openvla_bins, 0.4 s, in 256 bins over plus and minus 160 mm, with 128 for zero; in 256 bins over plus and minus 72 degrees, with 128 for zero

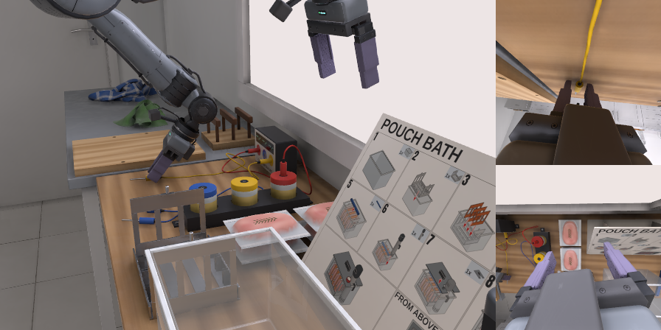R 160 -148 808, 26 85 46, 50 29 -82, 94. L -235 21 1261, -59 78 20, 14 34 -93, 28. Base. Camera 1274, -2 -94 -35

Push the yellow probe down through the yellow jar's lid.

128 128 128 128 128 128 255 128 128 128 128 128 128 0 128 128 128
